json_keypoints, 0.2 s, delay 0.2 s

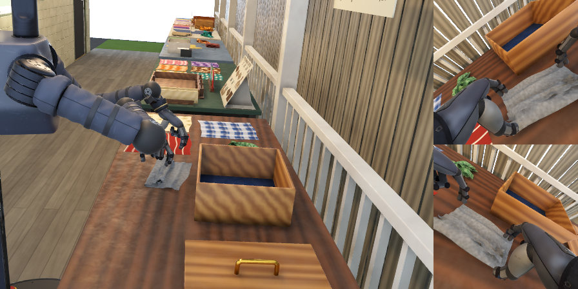R 449 14 87, 1 16 -99, 94 -34 -5, 69, tips 15 5 124, 24 89 125, 7 89 125, -10 40 66, -21 39 60. L 540 172 88, -11 -12 -99, -89 44 5, 71, tips 15 -4 124, 24 -90 125, 6 -90 125, -10 -40 66, -22 -39 60. Base. Camera 152 -1453 686, 32 89 -33, 95 -31 8
{"right": {"points": [447.7, -5.7, 205.7, 407.4, 29.1, 89.4, 490.6, -1.1, 85.2], "thumb": [14.9, 5.0, 124.4], "index": [23.8, 88.6, 125.2], "middle": [6.6, 88.6, 125.3], "ring": [-10.1, 40.1, 66.2], "little": [-21.0, 38.8, 59.7]}, "left": {"points": [553.6, 186.7, 206.7, 499.2, 192.5, 90.6, 580.8, 152.0, 86.1], "thumb": [14.7, -3.6, 124.1], "index": [23.6, -89.9, 125.0], "middle": [6.1, -89.9, 125.3], "ring": [-9.9, -40.1, 66.4], "little": [-21.7, -39.4, 59.7]}, "base": [0.0, 0.0, 0.000]}

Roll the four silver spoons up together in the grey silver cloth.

{"right": {"points": [423.9, -2.2, 203.1, 400.8, 38.0, 83.9, 482.3, 3.7, 89.4], "thumb": [15.0, 5.1, 124.4], "index": [23.8, 88.8, 125.2], "middle": [6.6, 88.8, 125.3], "ring": [-10.1, 40.1, 65.6], "little": [-20.7, 38.7, 59.8]}, "left": {"points": [504.9, 212.9, 207.7, 471.6, 197.1, 84.8, 553.1, 159.6, 101.3], "thumb": [14.8, -3.7, 124.2], "index": [23.6, -89.5, 125.0], "middle": [6.2, -90.4, 125.3], "ring": [-10.0, -40.1, 66.5], "little": [-21.5, -39.5, 59.7]}, "base": [0.1, 0.0, 0.000]}
